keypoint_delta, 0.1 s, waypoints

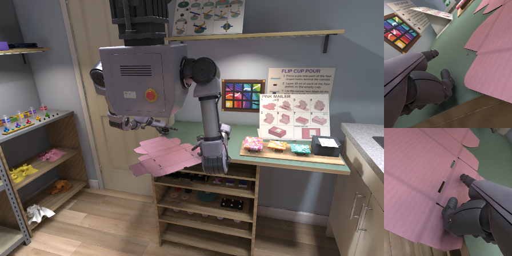R 42 635 1176, 8 98 -16, -44 18 88, 7, tips 32 76 90, 31 151 85, 5 44 75, -11 40 66, -27 37 61. L -213 637 1543, 31 94 16, -95 31 4, 1, tips 33 -78 95, 31 -146 94, 5 -44 74, -11 -40 66, -27 -37 60. Base. Camera 1448, -1 36 93, 100 4 0

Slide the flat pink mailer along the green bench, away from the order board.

R498507501503497496507497488t500500500i499492511m500500500r500500500l500500501 L497483511501500500501500500t500500501i500500500m500500500r500500499l499500500 B500500500
